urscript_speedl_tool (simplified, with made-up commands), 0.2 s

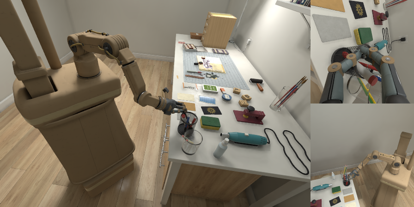R 166 495 521, 84 49 24, 54 -80 -25, 0, tips 0 -8 122, 10 3 122, -10 10 124. Camera 609, 4 66 75, 100 -7 0

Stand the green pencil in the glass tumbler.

speedl(in_tool([0.009, 0.018, -0.004, 0.12, 0.01, 0.10]), a=5)
rq_move(255)
set_thumb([0.000, 0.000, 0.000])
set_index([0.000, 0.000, 0.000])
set_middle([0.000, 0.000, 0.000])
